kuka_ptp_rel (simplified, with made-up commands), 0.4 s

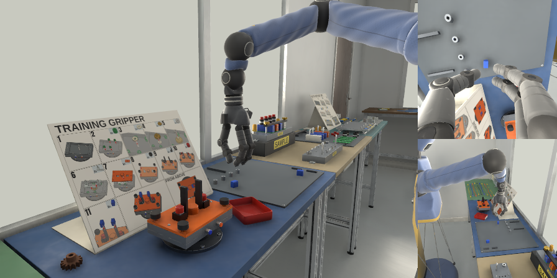R joints 116 34 -118 117 -69 15 5, 665 -142 100, -4 1 -100, -97 24 4, 24, tips 0 -26 176, 15 21 177, -15 21 177. Torso joints 663. Base. Camera 184 647 342, 59 -79 -19, -80 -60 -1

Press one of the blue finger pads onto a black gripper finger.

PTP_REL {A1 -2.91, A2 -0.48, A3 -1.49, A4 -0.57, A5 1.83, A6 -3.27, A7 -0.51}
GRIP(25.5)
SET_thumb({thumb_x 0.0, thumb_y -0.5, thumb_z 1.1})
SET_index({index_x 0.0, index_y 1.3, index_z 1.3})
SET_middle({middle_x 0.0, middle_y 1.7, middle_z 0.7})
